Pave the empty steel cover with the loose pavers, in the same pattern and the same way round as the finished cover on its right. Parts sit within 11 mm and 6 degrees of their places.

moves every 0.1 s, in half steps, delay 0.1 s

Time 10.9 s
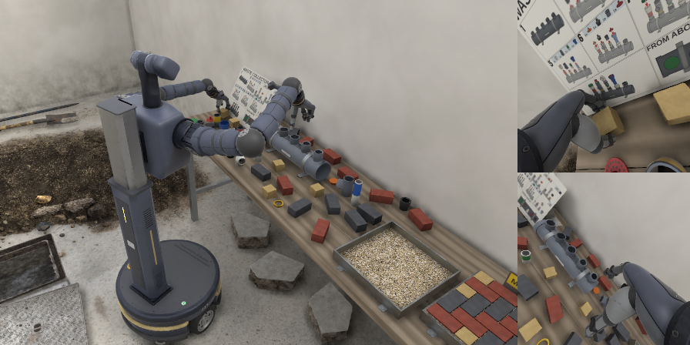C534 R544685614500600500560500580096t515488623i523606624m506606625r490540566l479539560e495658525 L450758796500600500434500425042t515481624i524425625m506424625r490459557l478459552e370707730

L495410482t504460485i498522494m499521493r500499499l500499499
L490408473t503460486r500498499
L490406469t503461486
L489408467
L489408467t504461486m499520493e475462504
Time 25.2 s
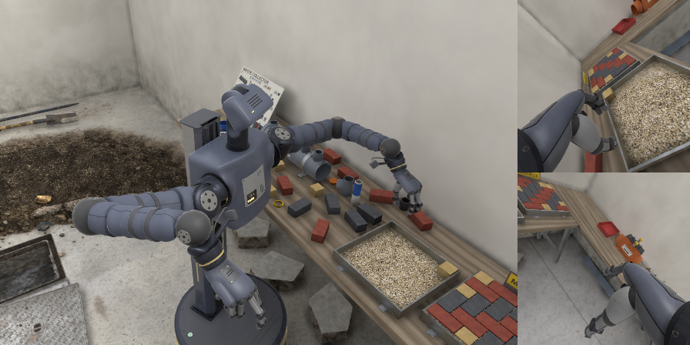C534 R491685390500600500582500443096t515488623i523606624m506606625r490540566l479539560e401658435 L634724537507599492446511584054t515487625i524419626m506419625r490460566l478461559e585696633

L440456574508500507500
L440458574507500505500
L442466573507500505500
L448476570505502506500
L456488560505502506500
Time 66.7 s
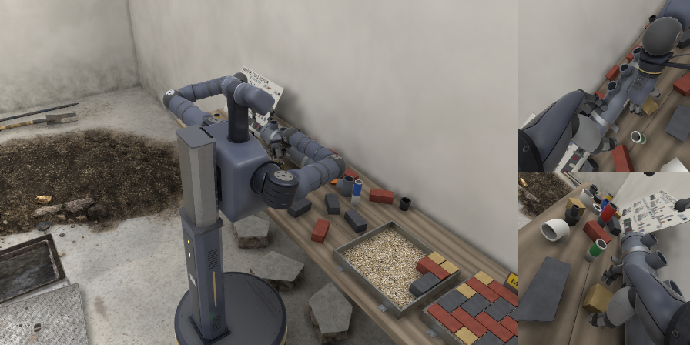C534 R527761658500600500467500594066t515506625i524587626m506587626r490540566l479539559e575707566 L508715680500600500402500481054t515487625i524419626m506419625r490460566l478461559e407686666

R500510500500502500500
R500510500
R500510500
R500512500
R501510499
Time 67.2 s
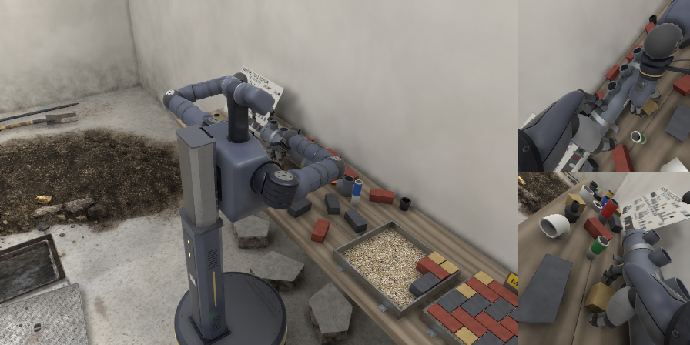C534 R527764658500600500468500595066t515506625i524587626m506587626r490540566l479539559e574708566 L508715680500600500402500481054t515487625i524419626m506419625r490460566l478461559e407686666

R501506499
hold
hold
Rt500503500i500496500m500496500
Rt500511500i500488500m500488500
Rt500511500m500488500
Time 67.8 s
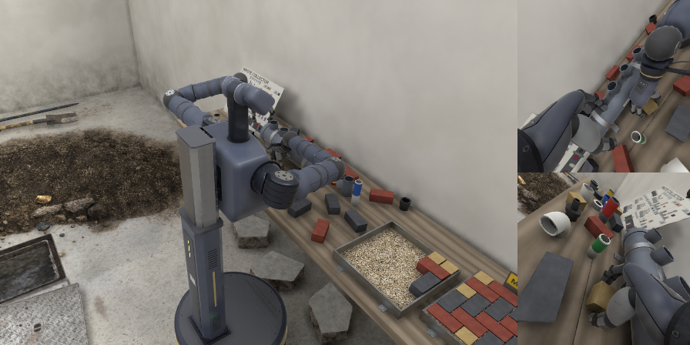C534 R527765658500600500468500595062t515508625i524585626m506585626r490540566l479539559e574709566 L508715680500600500402500481054t515487625i524419626m506419625r490460566l478461559e407686666

Rt500510500i500488500m500488500
Rt500510500i500494500m500494500
Rt500506499i499496499m500496498
Rt502524495i498490498m500489496r500501498l500500498
Rt504540487i498481495m499481493r500500497
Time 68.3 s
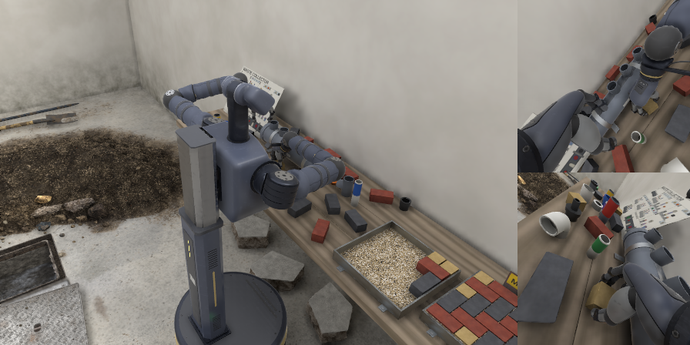C534 R527764658500600500468500595045t515515625i524575626m506575626r490540566l479539559e574709566 L508715680500600500402500481054t515487625i524419626m506419625r490460566l478461559e407686666

R500500500t504543484i498478494m499479492l501500497
Rt504545483i498475493m499476491r500500497
Rt504544483r500500497l501501498
Rl500500498
R499500499t504543483r500500497l500500498
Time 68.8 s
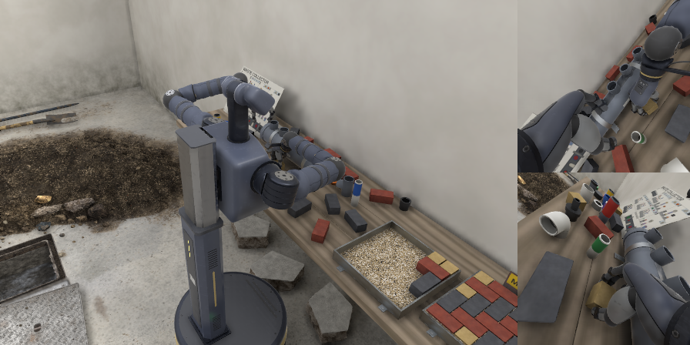C534 R527765658500600500468500595042t515518625i524575625m506575625r491540561l479540555e574709566 L508715680500600500402500481054t515487625i524419626m506419625r490460566l478461559e407686666

R499500499t504541485i497476494m500477492l500500498
Rt504540486i498477494m500478492r499500497l500501498
Rt504539487i498478495m499479493r499501498l500501498
Rt504538487i498479494
Rt504537488i497480495m499480493r500501499l500501499
R499500499t503536489i498481495m500481494r500501499l500501499
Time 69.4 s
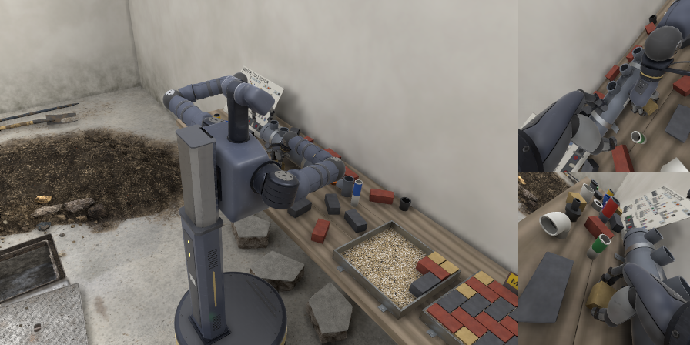C534 R527765658500600500468500595042t515517624i524574626m506574625r490541557l479541552e574709566 L508715680500600500402500481054t515487625i524419626m506419625r490460566l478461559e407686666

Rt503535489
Rr500501499
hold
hold
R505478491
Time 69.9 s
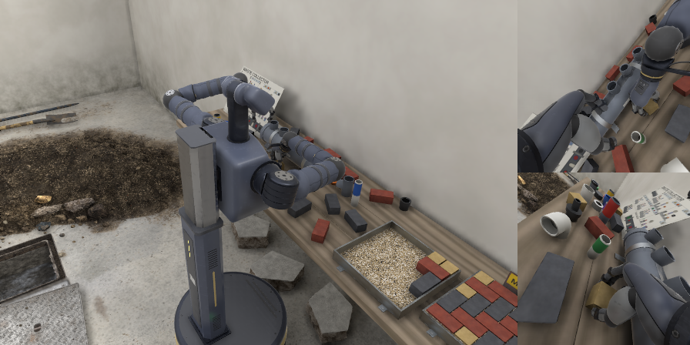C534 R527765658500600500468500595042t515516624i525573625m507574625r490542556l478542551e574709566 L508715680500600500402500481054t515487625i524419626m506419625r490460566l478461559e407686666

R510458480t504537489r500501499
R522444461
R529444440500498500500
R540450423500496500500
R545460411500496500500
